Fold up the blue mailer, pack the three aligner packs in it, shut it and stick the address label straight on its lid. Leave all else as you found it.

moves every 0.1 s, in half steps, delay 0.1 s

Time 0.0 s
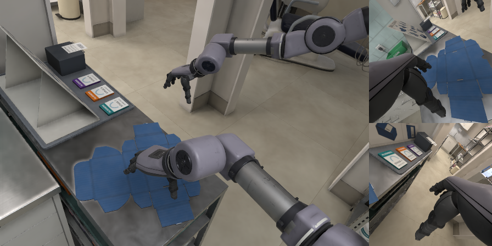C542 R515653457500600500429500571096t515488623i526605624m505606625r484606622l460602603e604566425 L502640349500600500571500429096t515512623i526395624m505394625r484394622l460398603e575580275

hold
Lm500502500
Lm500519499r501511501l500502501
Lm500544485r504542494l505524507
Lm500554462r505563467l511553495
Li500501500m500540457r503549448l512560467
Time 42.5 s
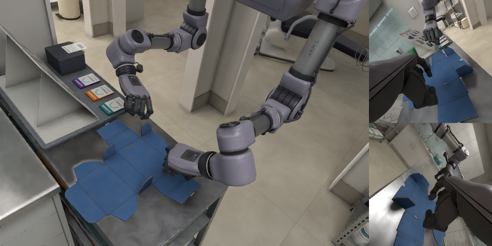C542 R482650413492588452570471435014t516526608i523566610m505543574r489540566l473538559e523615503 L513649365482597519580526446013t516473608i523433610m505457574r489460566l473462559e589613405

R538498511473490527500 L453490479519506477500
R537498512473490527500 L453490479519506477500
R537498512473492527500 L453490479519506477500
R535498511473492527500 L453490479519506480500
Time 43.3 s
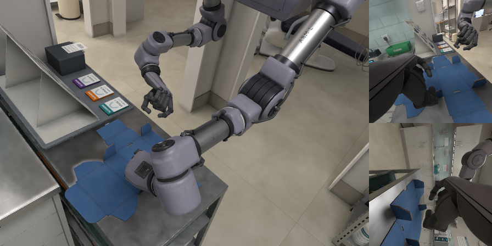C542 R494648416473561425585479452014t516526608i523566610m505543574r489540566l473538559e544610515 L497646359511590543581517444013t516473608i523433610m505457574r489460566l473462559e559594384

hold
hold
hold
B500493504
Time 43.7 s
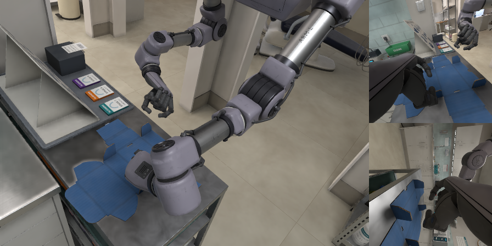C542 R494648416473561425585479452014t516526608i523566610m505543574r489540566l473538559e544610515 L497646359511590542581517444013t516473608i523433610m505457574r489460566l473462559e559594384

B499484508
B499481510
B499487506
hold
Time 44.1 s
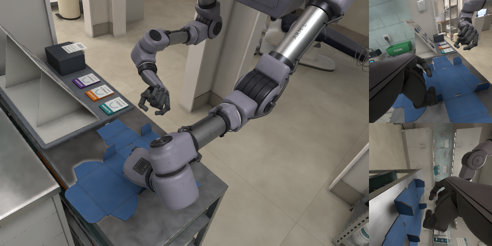C542 R491648419474561425586480454014t516526608i523566610m505543574r489540566l473538559e540610518 L495646362509590543582517446013t516473608i523433610m505457574r489460566l473462559e557594387

L504500495
hold
hold
hold
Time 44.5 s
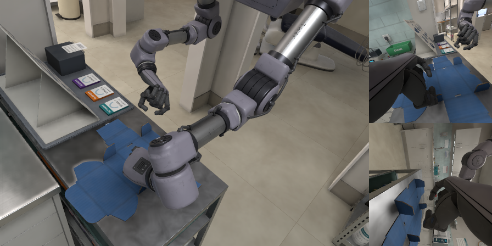C542 R491648419474561425586479454014t516526608i523566610m505543574r489540566l473538559e539610519 L495646362510590542583517446013t516473608i523433610m505457574r489460566l473462559e557594388

hold
Lt499501501i500499502
Lt499506507i500492509m500499509
Lt499519514i502478515m500493529
Lt500527514i502472513m500466546
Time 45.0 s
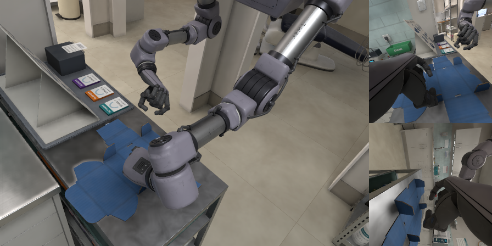C542 R491648419474561425586479454014t516526608i523566610m505543574r489540566l473538559e539610519 L495646362510590542583517446020t515477613i523427617m505457581r489460566l473462559e557594388

Lt500530507i502476505m500446538
Li502484499m500452519
Lm500469503
Lt500504499m500486500
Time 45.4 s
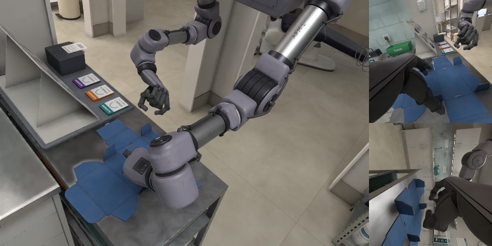C542 R491648419474561425586479454014t516526608i523566610m505543574r489540566l473538559e539610519 L495646362510590542583517446095t515509624i526396625m505403626r489460566l473462559e557594388

hold
hold
Rt500499501i500501502
Rt499494507i500508509m500501509
Rt499483514i502522515m500512532
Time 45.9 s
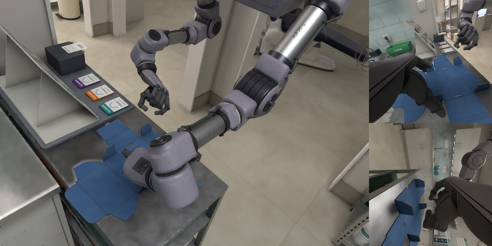C542 R491648419474561425586479454015t516526609i523568612m505543574r489540566l473538559e539610519 L495646362510590542583517446096t515512623i526394624m505394626r489460566l473462559e557594388

Rt499470514i502529512m500534546
Rt501472508i502525505m500554538
Rt501481501i502516499m500548518
Rt500490498m500529503
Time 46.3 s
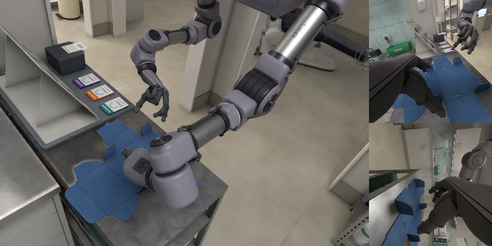C542 R491648419474561425586479454085t515494625i525601626m505586625r489540566l473538559e539610519 L495646362510590542583517446096t515512623i526394624m505394626r489460566l473462559e557594388

Rm500513499
hold
R500502500t500504501i500498500m500496500 L500502500t501497501i500503501m500503500
R498506499t500508501i499494500m500490500 L500506500t500494501i499506501m500506499
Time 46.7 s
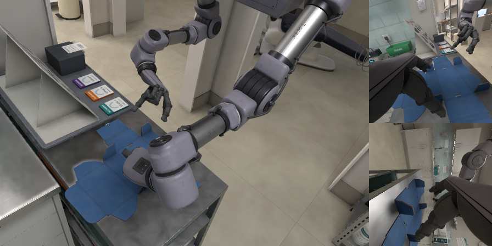C542 R491648419474561425586479454096t515488623i526603625m505606625r489540566l473538559e539610519 L495646362510590542583517446096t515512623i526394624m505394626r489460566l473462559e557594388

R498510499t500510501i499492500m500488500 L498508499t500491501i499509501m500509500
R497510500t500510500i499492499m500489500 L498510499t500490500i499510500m500510500
R497510500t500510500i499492499m500489500 L498512499t500490500i499510500m500511500
R497510500t500511500i499491500m500489500 L497512500t500490500i499510500m500511500
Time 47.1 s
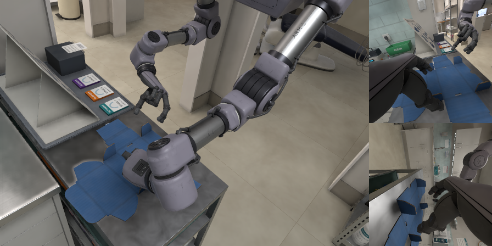C542 R491650419474561425586479454076t515500624i525592626m505591625r489540566l473538559e538610519 L495648362510590543583517446080t515501624i525406626m505405625r489460566l473462559e556594387

R498510499t500511500i499491500m500489500 L497510500t500489500i499510500m500511500
R498510499t500511500i499490500m500489500 L498510499500498500500t500489500i499510500m500511500
R498512499t500511500i499490500m500489500 L498510499t500489500i499510500m500511500
R498512499t500510500i499489500m500495500 L498510499t500489500i499511500m500511500
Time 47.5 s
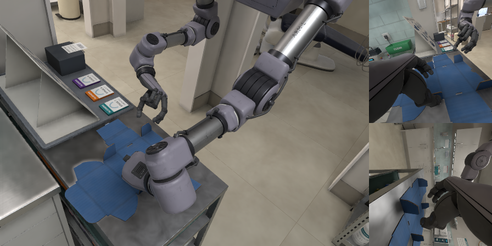C542 R490652418474561425586479454050t515514624i523580625m505577625r489540566l473538559e537610519 L495650362509590543583517447053t515488624i524419626m505419625r489460566l473462559e556593387

R497508500t500508500i500495500m500495500 L497508500498500499500t500490500i500505500m500505500
Rt500502500i500495500 Lt500498500i500505500m500505500
Ri500499500m500499500 Lt500498500i500503500
Rt500505499i500495499m500497499r500500499l500500499 Lt500498499i500503499r500500499
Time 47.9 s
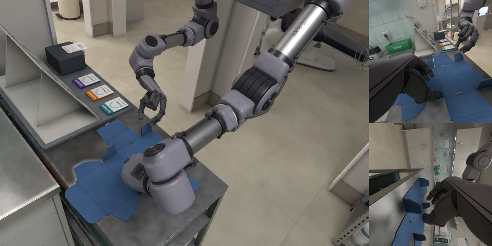C542 R490654418474561425586479454035t515522624i523572625m505571625r489540566l473538559e536610519 L494651362510590542583516447036t515479624i523428626m505428625r489460566l473462559e555592386

Rt500501500i500499500m500499500r500501500l500500501 Lt501489498i499507499m500505499r500500497l500500498
R500504500t500503500i500496500m500496500l500500501 L500504500t500499500i500504500m500503500r500500499l500500501
R501514498t500503500i500496500m500496500 L501514498t500498501i500503500m500505500r500500501l500500501
R501522498t500504500i500495500m500496500 L501520498t499499501i500504500m500504500
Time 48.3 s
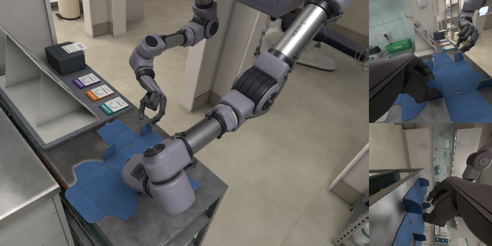C542 R490654418474561425586479454029t515524624i522568625m505568625r489540566l473538560e536610519 L494652362510590542583516447025t515474624i522434625m505433625r489460565l473462559e555592386

R501524498498498499500t500504500i500496500m500496500l500500499 L501524498m500505500
R500524500t500504500i500496500m500496500 L500524500502500501500t500496500i500504500m500505500
R499524502t500504500i500495500m500496500 L498524499t500496500i500504500m500504500
R502524501t500504500i500496500m500496500 L498524499t500496500i500504500m500505500
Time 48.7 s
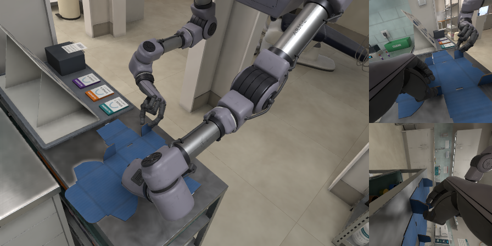C542 R490659418475560424587479455018t515529624i522562625m505563625r489541566l473538559e534611519 L494657361510590543583517447017t515471624i522438625m505439625r489460566l473462560e554590384

R502524501t500504500i500495500m500496500 L498524499t500496500i500504500m500505500
R501520498t500504500i500495500m500496500 L500520500t500496500i500504500m500505500
Rt500504500i500495500m500496500 Lt500496500i500504500m500505500
Rt500504500i500495500m500496500 Lt500495500i500505500m500505500
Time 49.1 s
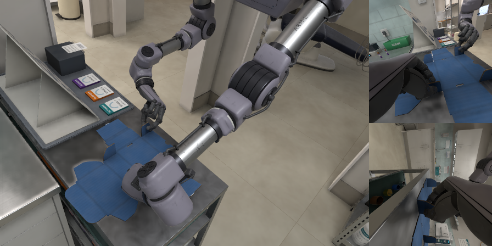C542 R490664418475560424587479455008t515534624i521556625m505558625r489541566l473538559e533611518 L494661361510590543583517447007t515466624i521443625m505445625r489460566l473462560e551584380

R499500502t500504500i500495500m500495500 Lt500495500i500505500m500504500
Rt500504500m500495500 Lt500498500i500502500m500501500
R500500500t500504499i500497499m500499499 Lt501488496i500504498m500506497r500500498l500500499
Rt501515494i499492496m500495496r500500498l500500498 Lt503477490i499509495m500511493r500500497l500500497
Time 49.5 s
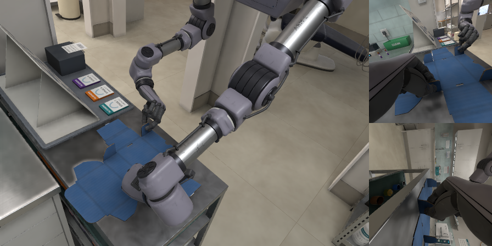C542 R490664418475560424587478455001t515537625i521553626m505553625r489541566l473538559e533611518 L494661361509590543583517447001t515463625i521447625m505447626r489460566l473462560e551584380

Rt503526488i499486493m500490493r500500497 Lt504471486i499513494m500515491r500500497
Rt504528486i499484492m500488493r500500497l500500497 Lt504473487m500515491r500500497l500500497
Rt504527487i499483493r500500497 Lt504473487i499514494m500517491r500500497l500500498
Rr500500497l500500498 Lr500500497l500500498
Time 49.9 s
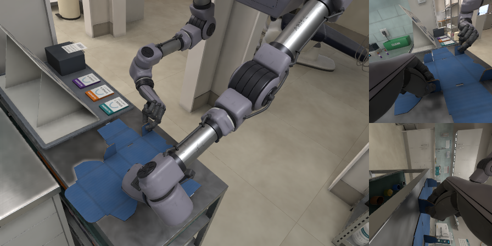C542 R490664418475560424587479455000t515540623i521553625m505552624r489541563l473538556e533611518 L494661361510590543583517447000t514460624i521448625m505447625r489460562l473462556e551584380

Ri499483492r500500497l500500498 Lm500517490r500500497l500500498
Rr500500497l500500498
Lr500499497l500499498 B500504498
Rr500501497l500501498 B499515491
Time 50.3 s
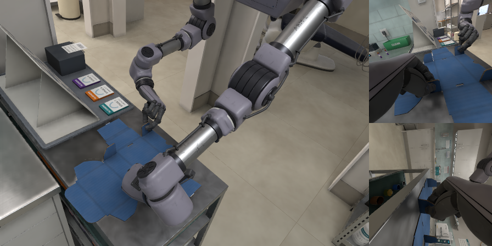C542 R490664418475560424587479455000t515540623i521552625m505552624r488541559l473538554e533611518 L494661361510590543583517447000t514460624i521449625m505448626r489460559l473462554e551584380

B497530482
Lt505473487r500499499l500499498 B496542476
Ri499483492m500489494r500501499l500501499 B496544475
B497534481
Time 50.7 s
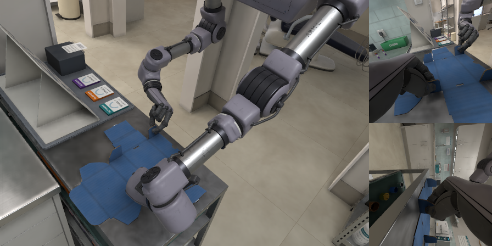C542 R498664414472560426584478450000t515540623i521552625m505552624r488542557l473539552e543611513 L499661357512590542580517442000t514460624i521449625m505448626r488458556l472461552e555584374

B499517490
Rr500501499l500501499
hold
hold
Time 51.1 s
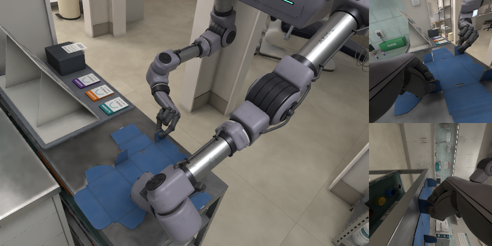C542 R502664412469560426583479448000t515540623i521552625m505552624r488543556l472540551e553611508 L501661355513590542578517440000t515460624i521449625m505448626r488458556l472461551e559584369

hold
hold
hold
R498496499508502493500 L502500501491500508500
R496494495515502486500 L504498505484502515500
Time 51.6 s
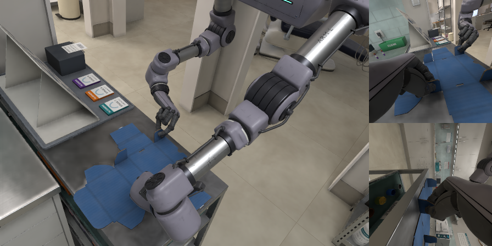C542 R502664412470560426583479448000t515540623i521552625m505552624r488543555l472540551e552611508 L501661355513590542578517440000t515460624i521449625m505448626r488458556l472461551e559584369

R496492495520504483500 L512496511479502522500
R496492492524504481500 L508494509477502525500
R494492491527502477500 L510496510473502527500
R493492490527502477500 L511496513473502527500
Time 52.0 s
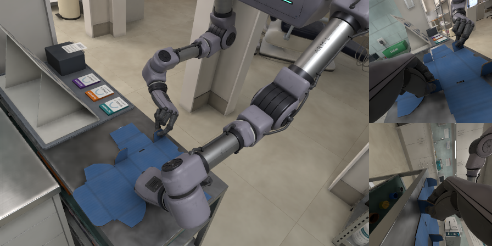C542 R501663411476573436579476443000t515540623i521552625m505552624r488543555l472540551e552612503 L502661356500596529575519437000t515460624i521449625m505448626r488458556l472461551e569599381

R492492491525502476500 L511496513474502528500
R493492490525502476500 L512498511474502528500
R491494488527502477500i499483492m500490495 L512500511474502528500
R491494488528500476500 L512500514474502528500
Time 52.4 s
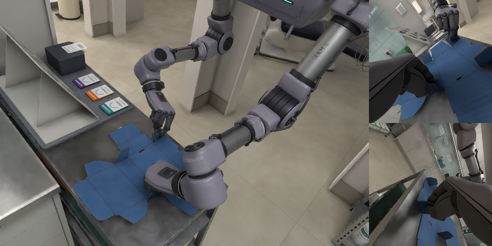C542 R500662410488586450574474438000t515540623i521552625m505552624r488543555l472540551e548614496 L504660357482598511570521432000t515460624i521448625m505448626r488458556l472461551e579607393

R489494487526500475500 L514502515472504529500
R487494488526500475500 L513502517472504529500
R488496486528500476500 L513504517472502529500
R488496486528500476500 L514506515473502530500
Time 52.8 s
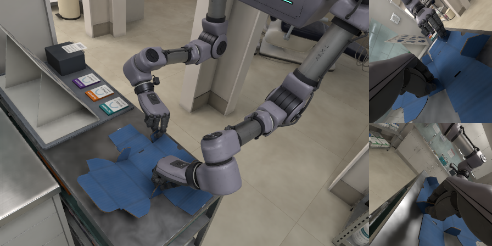C542 R499661409503594467569474433000t514540623i521552625m505552624r488543555l472540551e541615487 L506660359463592492565520426000t515460624i521448625m505449625r488458556l472461551e589612403

R489498485528500476500 L515508516475502527500
R486500485528500476500 L514510515481502519500
R486502482529500474500 L514512515489500512500
R483502483527500473500 L515516513492500507500
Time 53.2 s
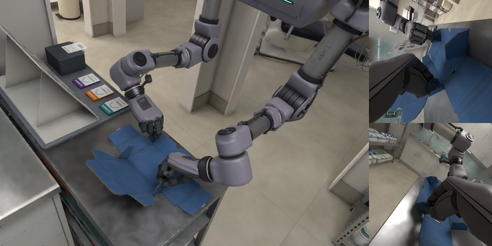C542 R497661407519597486565476428000t514540623i521551625m505552624r488543555l472540551e532614478 L508660361447582478561518423000t515460624i521448625m505449625r488458556l472461551e597614412

R486504485524500478500t506527487 L514520515496500505500m500517489r500499499l500499500
R489508487 L515524516499502502500
R491512488 L517528515
R493516490 L518534516
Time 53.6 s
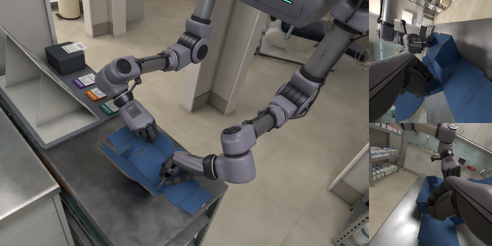C542 R494661404533594501562479425000t515540623i521551625m505553624r488543555l472540551e522612471 L510661363443578474560518422000t514460624i521448625m505449625r488457555l472460551e601615416

R493520490498498499500 L515536513
R493524490498494499500 L512534511t505473487m500514492
R493524492498494499500 L505526506
R498520496t504524488i498481491m500487493 L503520502
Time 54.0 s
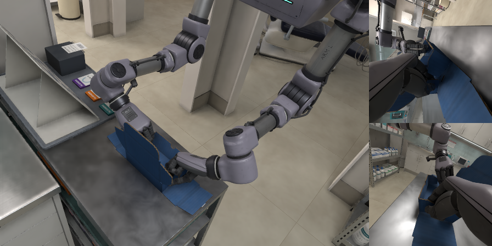C542 R492662402534594501564478426000t516541623i521553625m505554625r488543555l472540551e518611468 L512664366443578474560518422000t513459623i521447625m505448625r488457555l472460551e603615417

hold
hold
R503514502499498502500
R502518501499496502500t503519492i499484493m500488493
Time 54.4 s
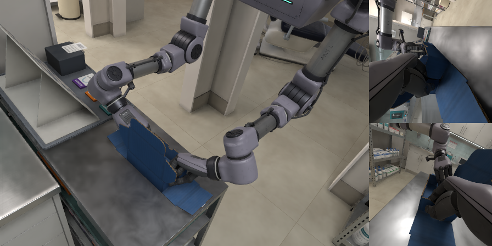C542 R491663401534594502564478427000t516542622i521553625m505554626r488543555l472540551e517610466 L513665366443578474560518422000t513458623i521446626m505447625r488457555l472460551e604615417

R500520500500494500500t502515494i499485494m500489494
R502522501500494500500t501513495i499486494m500490495
R502520501500494500500t501511496i499487494m500491495
R503520502t501510497i499487495m500492496
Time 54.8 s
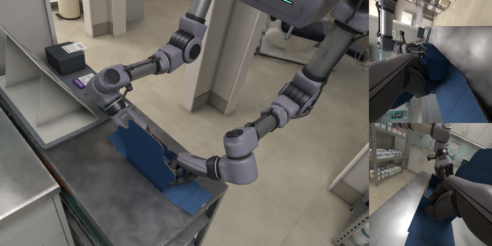C542 R490665401534594503567478429000t516542622i521554626m505554625r488543555l472540551e515609465 L513665366443578474560518422000t513458623i521446626m505447625r488457555l472460551e604615417

R503520502500496500500t500511496i499490496
R502518504500498500500m500493496 Lt506475488i499517492m500516491
Rt500511496
hold
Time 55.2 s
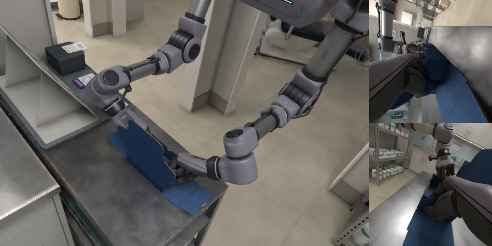C542 R490665401533594502569477431000t517542623i521554626m505554625r488543555l472540551e515609464 L513665366443578474560518422000t513458623i521446626m505447625r488457555l472460551e603615417

Rt500510497m500493497 Lt505481492i499513495m500512494
L500508503502498497500t502493498i500504498m500504498
Ri499490497 L500504503502494497500t500501500i500499500m500499500
L503500502503492500500
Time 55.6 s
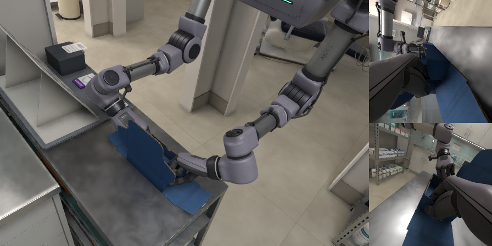C542 R490665401533594502569477431000t517542623i521554626m505554625r488543555l472540551e515609464 L513665366444578474561517422000t513459623i521445626m505447626r488457555l472460551e603615418

Ri499490496 L503490502503492500500t500501500
L504466501508494496500i500499500m500500499
L503440500514496495500t500502499i500497499m500498499
L510434493519496494500t501507500i501493500m500492500r500501503l500501502
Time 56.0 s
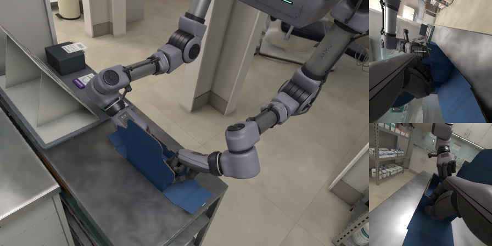C542 R490665401533594502569477431000t517542623i521555626m505554625r488543555l472540551e514609464 L514661366446580474565519426002t513461623i521444626m505445625r488457555l472460551e604615420

L523444485520494493500t502512501i501490500m500488500r500503506l500501504
L552470466522490491500t502513501i501489500m500488500r500502507l500501504
L575492448521486488500t501513501i501489500m500489500r500501506l500501505
L591508437522484487500t500508500r500500505l500501504
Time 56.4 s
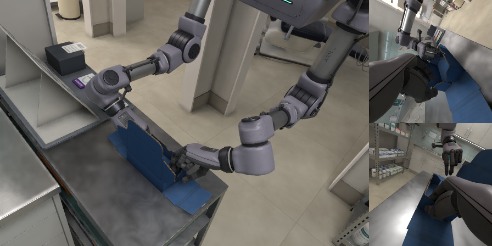C542 R490665401533594502569477431000t517542623i521555626m505554626r488543555l472540551e515609464 L521651362452586483570526433026t515474624i522433625m505432625r489460562l473461555e608615415

L587516439520486490500t500504500l500501504
L562540459515492496500
L537560477512496501500
L512564494
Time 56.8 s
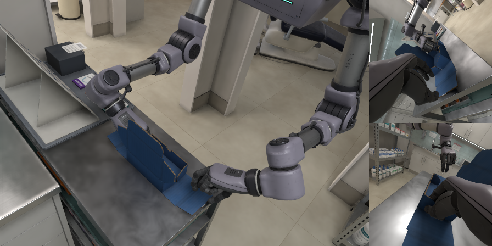C542 R490665401533594502569477431000t517542623i521555626m505554625r488543555l472540551e514609464 L536657352458590491576529443038t515480624i523427625m505427625r489460566l473462559e627613399

L502552501502500504500
L486530512
L476512522
L469502529502502501500
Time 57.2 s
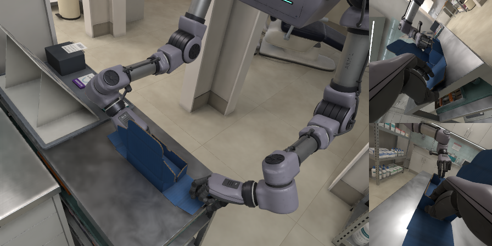C542 R490665401533594502569477431000t517542623i521555626m505554625r488543555l472540551e515609464 L535666353456590492576532444038t515480624i523427625m505427625r489460566l473462560e626613399

L470498530
L468498531t502494500
L464496536502500504500t503487500
L466486532506502509500t505479500
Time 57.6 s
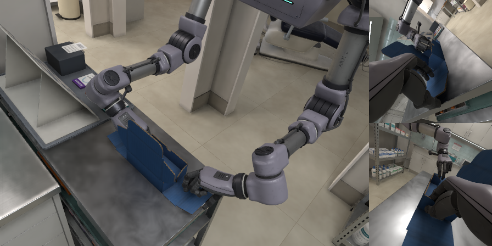C542 R490665400533594502569477431000t517542623i521554626m505554625r488543555l472540551e514609464 L530665358457590492576531443057t511499624i523427625m505427625r489460566l473462560e620614404

L469472529509504512500t507469500
L470458528511504515500t509461499
L473456527511504515500t508464496
L486462519509506514500t504481495
